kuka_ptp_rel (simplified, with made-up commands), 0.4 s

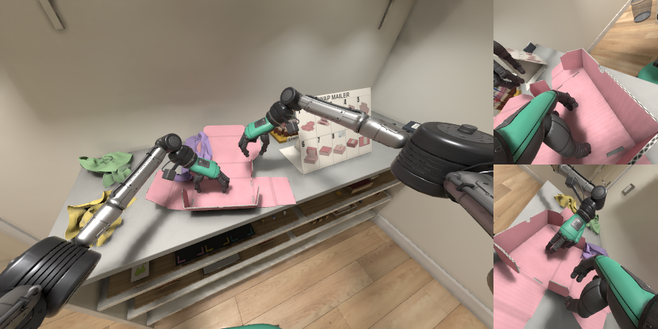R joints 94 29 -88 59 116 -64 -66, 631 -91 121, 12 -1 -99, 6 100 0, 36, tips 15 22 124, 24 72 126, 6 73 126, -10 40 66, -21 39 60. L joints 53 19 -36 72 69 -85 -62, 555 73 18, 2 3 -100, 0 100 3, 74, tips 15 -3 124, 23 -91 126, 7 -92 125, -10 -40 66, -21 -39 59. Torso joints 229. Base. Head -6 33. Camera 147 -9 488, 75 -9 -66, -10 -99 1

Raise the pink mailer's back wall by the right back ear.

R: PTP_REL {A1 -3.18, A2 -6.07, A3 1.06, A4 -11.75, A5 1.48, A6 -4.05, A7 -4.62}
R: GRIP(37.3)
L: PTP_REL {A1 -0.04, A2 0.03, A3 0.00, A4 0.13, A5 -0.02, A6 -0.01, A7 0.07}
L: GRIP(75.7)
L: SET_index({index_x 0.2, index_y 1.3, index_z -1.2})
L: SET_middle({middle_x -0.4, middle_y 1.5, middle_z -0.7})
